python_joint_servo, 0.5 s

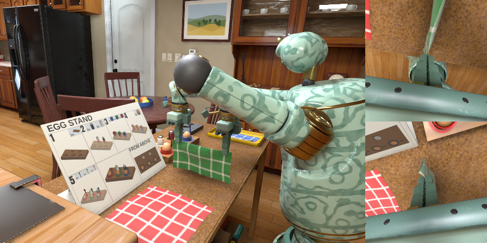R joints 107 -9 -82 57 129 -120 109, 560 87 912, 0 1 -100, -3 -100 -1, 2. L joints 135 29 -107 133 133 -84 121, 359 89 912, 0 0 -100, -3 -100 0, 2. Torso joints 193. Base. Camera 111 882 1252, 46 -84 -28, -87 -49 4
right.servo_j([1.871, -0.159, -1.426, 0.998, 2.245, -2.103, 1.902])
right.gripper.move(0.002)
left.servo_j([2.358, 0.498, -1.872, 2.328, 2.313, -1.473, 2.107])
left.gripper.move(0.002)
torso.move(0.193)
base.move(0.000, 0.000, 0.000)

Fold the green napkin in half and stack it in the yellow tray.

right.servo_j([1.928, -0.179, -1.422, 0.955, 2.319, -2.154, 1.924])
right.gripper.move(0.000)
left.servo_j([2.418, 0.504, -1.840, 2.304, 2.417, -1.508, 2.080])
left.gripper.move(0.000)
